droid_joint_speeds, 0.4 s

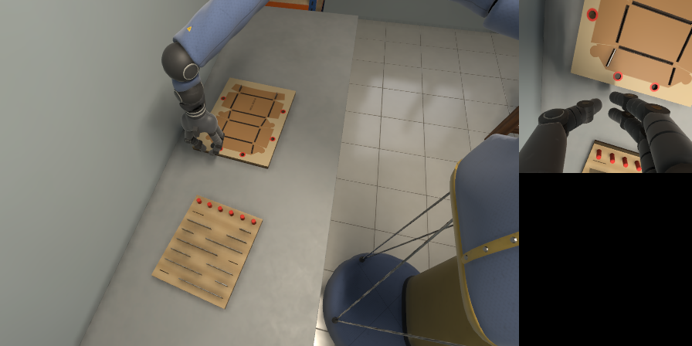R joints 95 35 -121 88 -62 5 -44, 832 -267 87, 0 0 -100, -99 -12 0, 11, tips 0 -17 177, 15 16 178, -15 16 179. Torso joints 821. Base. Camera 495 257 904, 14 -48 -86, -97 -22 -4

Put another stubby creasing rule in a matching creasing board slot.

[0.03, -0.34, -0.04, 0.02, 0.05, 0.03, -0.77, 0.93, 0.000, 0.000, 0.000, 0.000, 0.000, 0.000, 0.000, 0.000, 0.000, -0.006, 0.000, 0.000, 0.000]
